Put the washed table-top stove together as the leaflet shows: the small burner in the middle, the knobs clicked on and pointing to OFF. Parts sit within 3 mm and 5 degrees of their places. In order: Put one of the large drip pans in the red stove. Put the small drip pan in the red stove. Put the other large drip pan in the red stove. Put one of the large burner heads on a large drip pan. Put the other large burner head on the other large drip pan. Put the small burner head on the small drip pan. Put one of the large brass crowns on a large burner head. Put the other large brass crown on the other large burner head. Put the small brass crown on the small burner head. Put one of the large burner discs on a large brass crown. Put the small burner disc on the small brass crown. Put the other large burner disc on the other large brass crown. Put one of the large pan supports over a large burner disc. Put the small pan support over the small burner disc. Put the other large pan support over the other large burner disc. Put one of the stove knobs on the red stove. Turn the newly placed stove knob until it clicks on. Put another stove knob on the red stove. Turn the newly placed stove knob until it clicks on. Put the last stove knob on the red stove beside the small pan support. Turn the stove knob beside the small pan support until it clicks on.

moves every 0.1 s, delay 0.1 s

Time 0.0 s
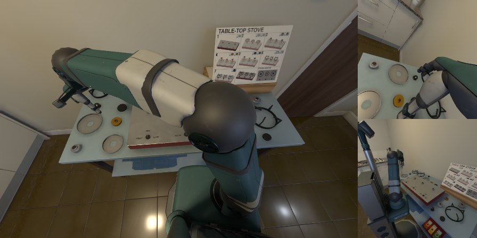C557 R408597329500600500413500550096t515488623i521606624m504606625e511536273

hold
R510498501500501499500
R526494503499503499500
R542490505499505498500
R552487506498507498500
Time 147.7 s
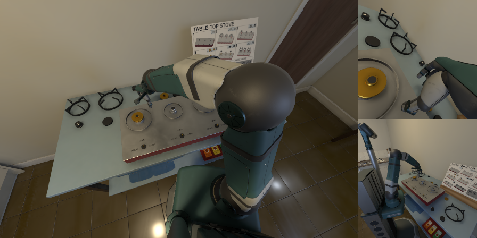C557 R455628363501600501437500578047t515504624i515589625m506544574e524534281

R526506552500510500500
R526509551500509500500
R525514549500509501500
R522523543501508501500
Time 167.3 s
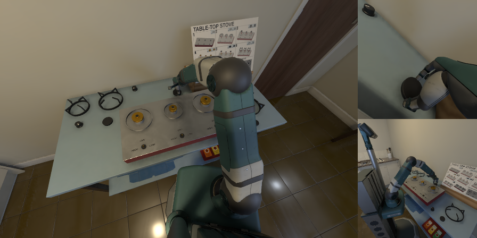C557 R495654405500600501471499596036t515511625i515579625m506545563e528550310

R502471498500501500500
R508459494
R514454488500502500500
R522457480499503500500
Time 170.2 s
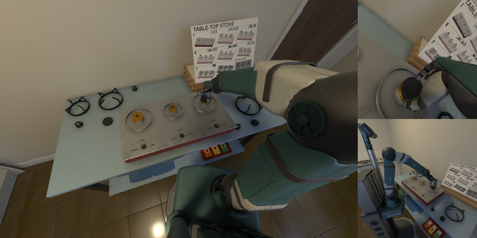C557 R535630369501600500494501600036t514511624i516579626m506545563e544528267

hold
R500500499t501510499i500491499
Rt500503500i500497500
Rt500499500i500501500
R500500500500500500500t500497500i501503500
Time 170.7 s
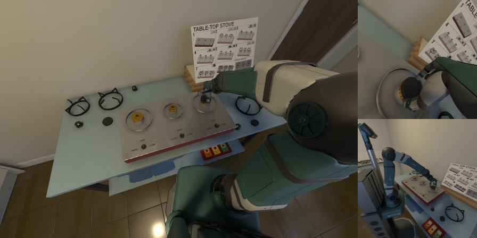C557 R535630368501600500494501600037t515510625i515580626m506545563e544528267

Rt500495500i501505500
Rt500493500i500508500m500499505
Rt500497500i499506500m500499506
Rm500500506
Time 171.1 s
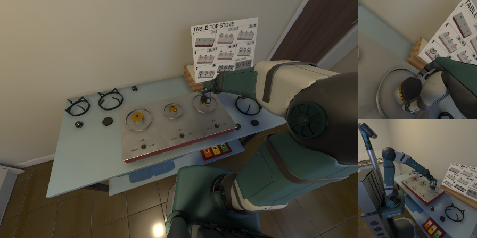C557 R535630368501600500494500600046t515504625i516587626m506544565e544528267

R500498500t500501500m500500506
R501488500m500500505
R505478498500501500500t500504500i500496500m500500504
R521478494501505500500m500500502
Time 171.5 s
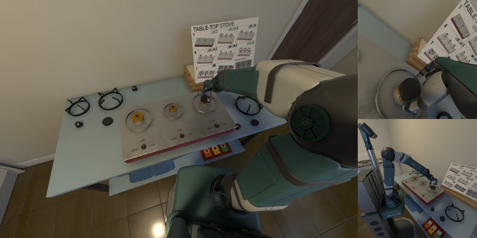C557 R536627368501600500494501600046t515505625i515588626m506544573e544527266

R537486489500510500500t500504500i500496500
R548499487500513500500t500504500i500496500
R552508486500514500500i500496500
R555514485500515500500t500503500
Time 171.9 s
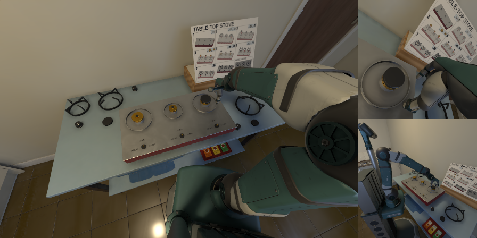C557 R550623364501600500508500600038t515510625i515583626m506544574e545527259

R556514484500515500500i500497500
R557514484500515499500t500502500i500499500
R557514484500515499500t500503500i500496500
R557515484500515499500t500501500i500501500
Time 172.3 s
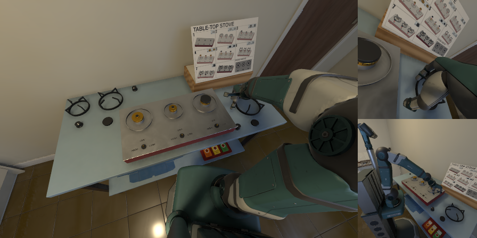C557 R571628358500600500528500596034t515512625i515580626m506544574e546527259

R558515483500515500500
R558515483500515500500
R557515483500515499500
R554520483500513499500
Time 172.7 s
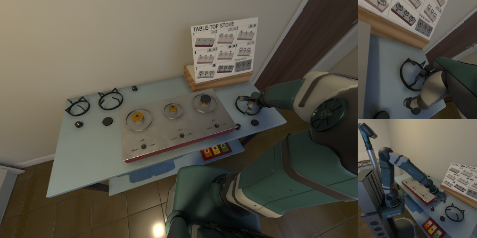C557 R593634352500600500548500588034t515513625i515581626m506544574e549527263

R549526485500512499500
R536533488500509499500
R523535492500505499500
R512532495
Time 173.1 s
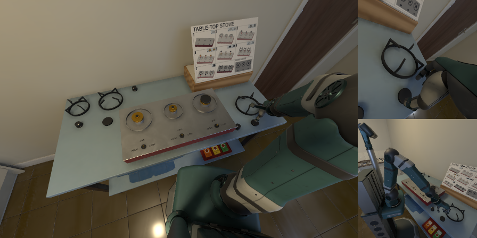C557 R609645347500600501560500580034t515513625i515581626m506544574e557529271

R506525497500501500500
R502514498
R501505499
hold
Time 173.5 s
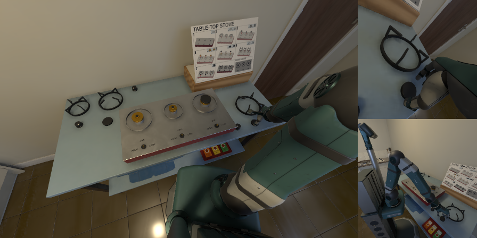C557 R611654346500600500562500579034t515513625i515581626m506544574e563532278

hold
R500505499
R500511499
R500512499500500500500
R500510500
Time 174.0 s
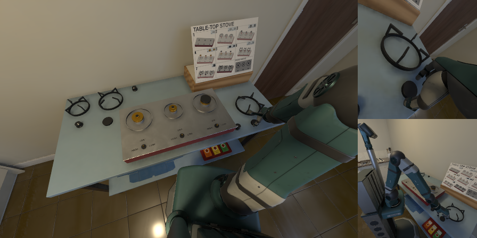C557 R611656346500600500562500579034t515513625i515581626m506544574e564533279

hold
hold
R500501500t501506500i500494500
Rt501502500i500498500
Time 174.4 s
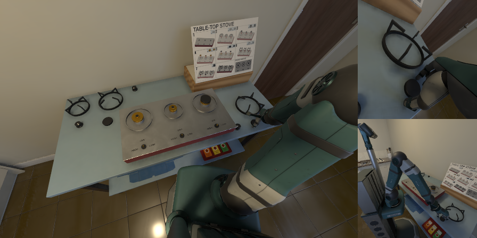C557 R611658346500600500562499579034t515513625i515581626m506544574e565534281

Rt500507499i500494499m500500499
Rt501511498i501489498m500500497
Rt501513498i501488498
Rt501511499i501490499m500500497
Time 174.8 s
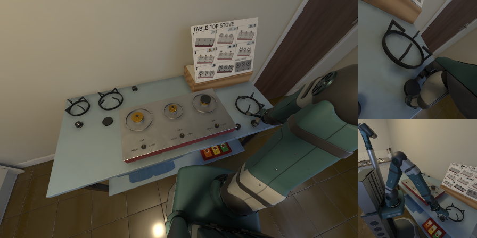C557 R611659346500600500562500579024t515519624i515574625m506544572e565534281

R500499500i501490499m500500497
R500491500t501511499m500500497
R499481500t501512498i501489498m500500497
R494468500500499500500t500511498m500500497
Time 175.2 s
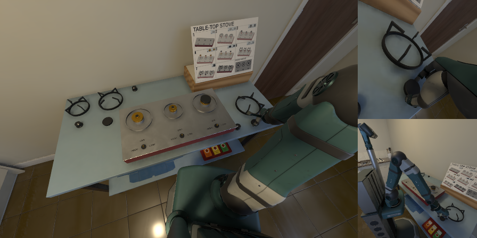C557 R611656346500600500562499579023t515520624i515573625m506544568e565533280

R487460501500497500500
R475458502500494500500m500500497
R463461502500491500500
R452470503500489500500
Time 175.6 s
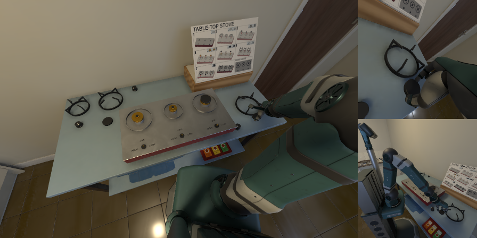C557 R604641346501600501557499582023t515520624i515573625m506544565e555529269

R445479504500487501500t501511498m500501498
R441485505499486501500
R440487505499485501500
R439487505500484501500
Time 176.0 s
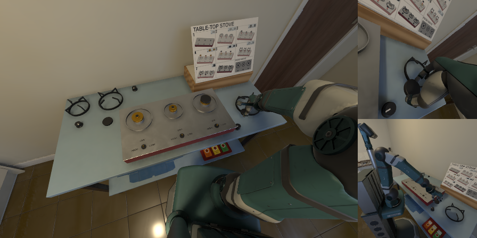C557 R583632347501600500541499591024t515520624i515573625m506545563e546527256

R439488505500484501500
R438487505500483501500
R437487505500483501500
R437487505500483501500
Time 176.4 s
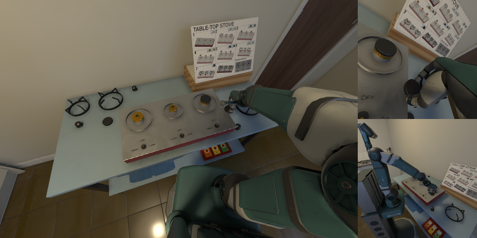C557 R560627349501600500519500598024t515520624i515573625m506545563e543527248

R438487505500483501500
R437487505500483501500
R437487504500483501500
R436487504500483501500
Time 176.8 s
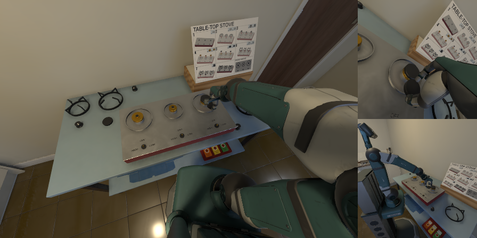C557 R537622351501600500495500600024t515520624i515573625m506545563e544527244

R436487503500483501500
R437487503500484501500
R437488503500485501500
R438493503500486501500
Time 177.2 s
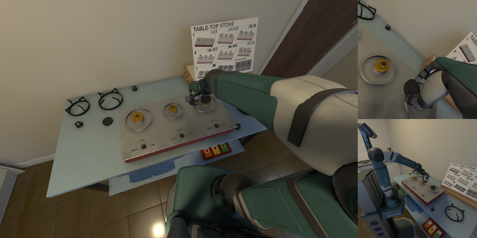C557 R513616353501600500472500596024t515520624i515573625m506545563e546527248

R441501502500487501500
R454515501500490501500
R468526500500494501500
R482528499500497501500
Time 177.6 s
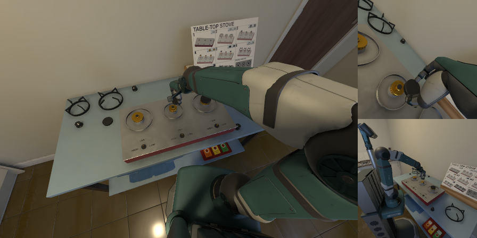C557 R493619354501600500457500590024t515520624i515573625m506545563e543527257

R491523499
R497513499
R499505499
R499501499
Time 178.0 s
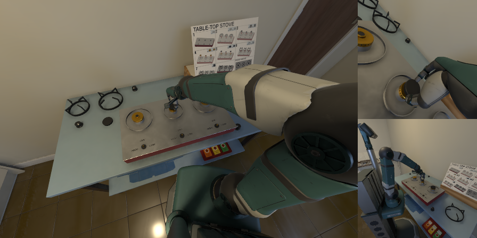C557 R490626354500600500455500589024t515520624i515573625m506545563e540527262

hold
hold
hold
R501503501501500501500
R501506502501501501500
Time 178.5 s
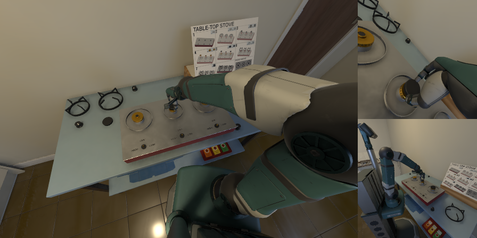C557 R490627354500600500455500589024t515520624i515573625m506545563e540527263

R501508501
R500507500
R500505500
hold
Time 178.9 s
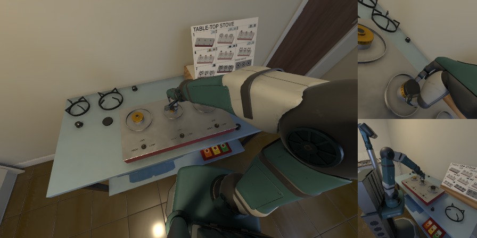C557 R490629354499600501456499590024t515520624i515573625m506545563e539527264

hold
Rt501508499i501492499
Rt500503500i500497500
Rt500499500i500501500
Rt500497500i500503500
Rt500495500i500505500
Rt500493500i500507500m500499505
Rt500495500i500504500m500499506
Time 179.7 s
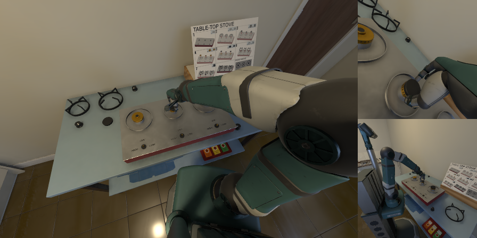C557 R490630354499600501456499590029t515517624i515577625m506545563e539527264

Rt500498500m500500506
R499498500m500500506
R493492498500498500500m500500505
R483485496500496500500t500495500i500506500m500499504
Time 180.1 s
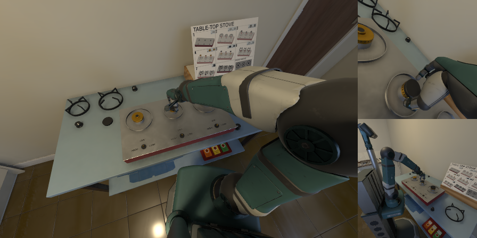C557 R490630354499600501456499590035t515513624i515581625m506544570e539527264

R466486492500492500500t500493500i500507500
R451492489500488500500i500506500m500500501
R443496487500487500500
R440496485500487500500
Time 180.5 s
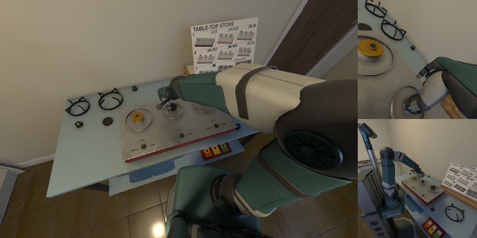C557 R478625352499600501447499585043t515507624i515587625m506543574e537527265

R439495484500487500500
R438496484500488500500
R438497484500489501500
R438498485500489501500
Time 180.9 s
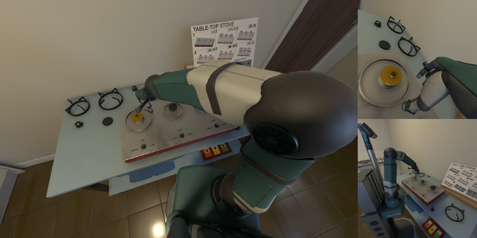C557 R454623347500600501432499573045t515506624i515588625m506544574e529529270

R438501486500490501500
R438504488500491501500
R439508491500492501500
R440513494500493500500
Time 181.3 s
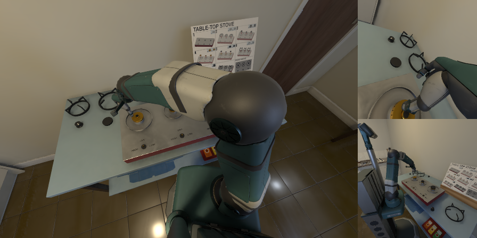C557 R430623342499600501422499563045t515506624i515588625m506544574e517534276

R443522499500494500500
R447530504500496501500
R455537510500498501500
R462542515
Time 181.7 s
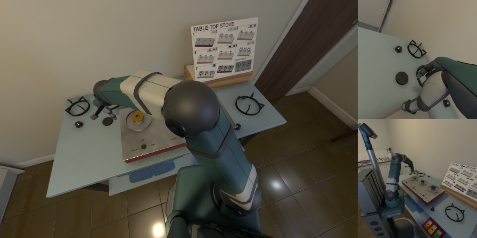C557 R407631342500600500417500556045t515506624i515588625m506544574e501545283

R469542516501499501500
R475538515
R483530511
R491525507
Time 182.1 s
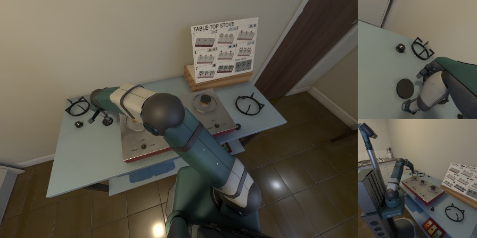C557 R394647348500600500416500555045t515506624i515588625m506544574e488560291

R496515503
hold
hold
hold
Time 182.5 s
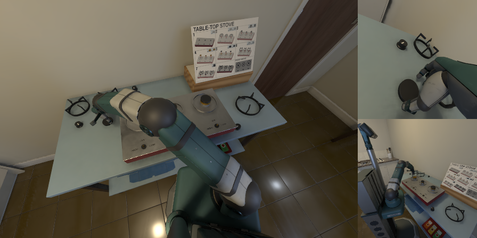C557 R391654350500600500416499555045t515506624i515588625m506544574e485565293

R501505500
R501510500
R501512500
R501510500
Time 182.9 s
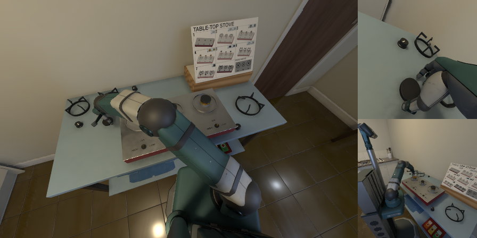C557 R391657350499600501416499555045t515506624i515588625m506544574e484566293

hold
hold
R500500500
Rt500511500i500489500
Rt500504500i500497500
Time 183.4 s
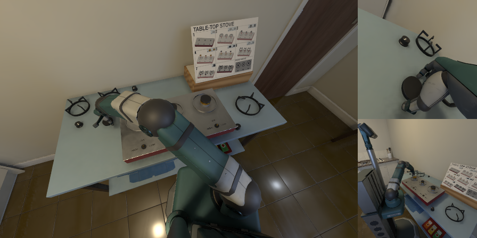C557 R391659350499600501416499555045t515506624i515588625m506544574e484567294

Rt500509500i500493500m500500498
Rt501510499i501492499m500500497
Rt501511499i501491499m500500497
Rt501513499i501489499m500500497
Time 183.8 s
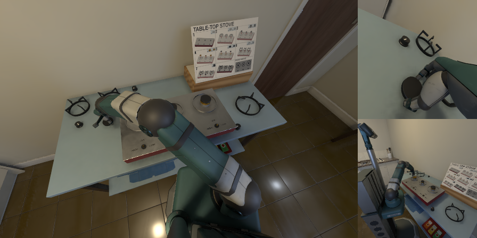C557 R391658350500600500416499555035t515512624i515581625m506544572e484567294

R501496500t501513499i501488499m500500497
R502487499m500500497
R508476495m500500497
R516466490
